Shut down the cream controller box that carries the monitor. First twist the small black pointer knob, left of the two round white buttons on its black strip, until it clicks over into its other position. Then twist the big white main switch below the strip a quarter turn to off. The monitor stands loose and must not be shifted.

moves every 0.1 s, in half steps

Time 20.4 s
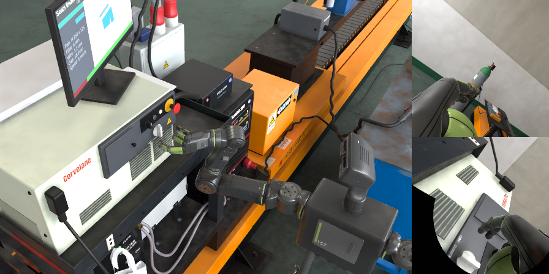C540 R472739534416500555445500416093t515495625i525603624m506602625r490540564l479539556e504803544 L639754364402515509511516598096t515512623i521394624m504394625r487393622l472396602e706825393

R563506458480500515500i499503500r500500502e498494490
R563508458477500515500i499501500l500500502e510488529
R556512466479500513500r500500501e521478556
R549514473483500512500l501500502e526474560
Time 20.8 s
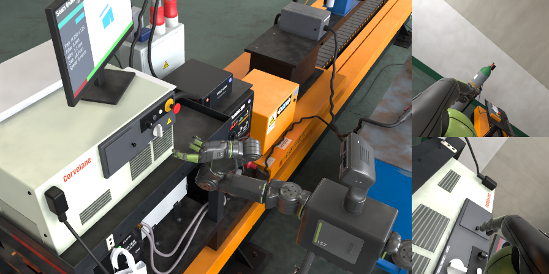C540 R485741525416499555446482418096t515488623i524605624m506607625r490540566l478539558e505801549 L639754364402515509511516598096t515512623i521394624m504394625r487393622l472396602e706825393

R538512479485500509500e523474548
R527510483488500505500e519478537
R515506491492500504500e512488526
R504502498e505496509
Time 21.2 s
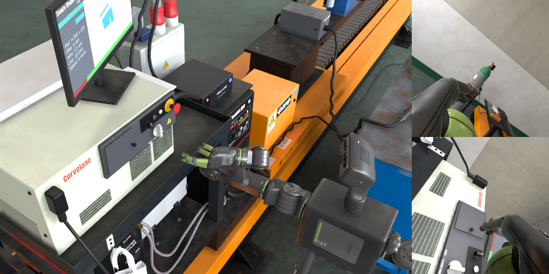C540 R492744521416500555447472420096t515488623i524606624m506607625r490540566l479539559e509796557 L639754364402515509511516598096t515512623i521394624m504394625r487393622l472396602e706825393

hold
hold
hold
hold
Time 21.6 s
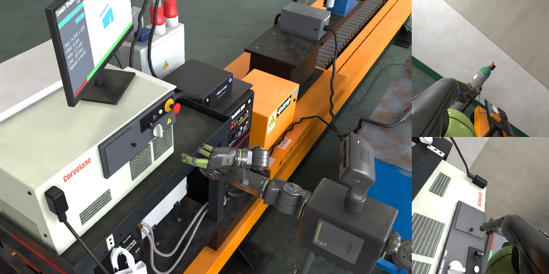C540 R491744521416500555448472420096t515488623i524606624m506607625r490540566l479539559e509796557 L639754364402515509511516598096t515512623i521394624m504394625r487393622l472396602e706825393

hold
hold
hold
hold
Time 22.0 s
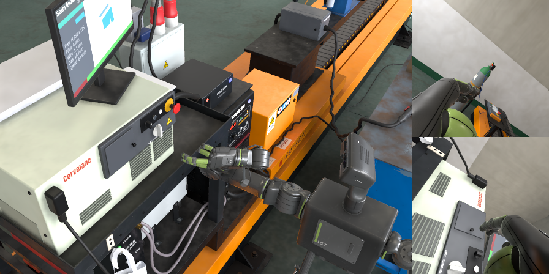C540 R491744521416500555448472420096t515488623i524606624m506607625r490540566l479539559e509796557 L639754364402515509511516598096t515512623i521394624m504394625r487393622l472396602e706825393

hold
hold
hold
hold
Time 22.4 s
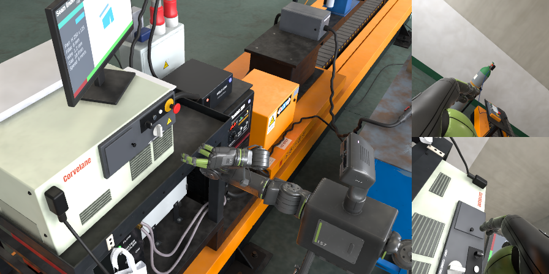C540 R491744521416500555448472420096t515488623i524606624m506607625r490540566l479539559e509796557 L639754364402515509511516598096t515512623i521394624m504394625r487393622l472396602e706825393

done
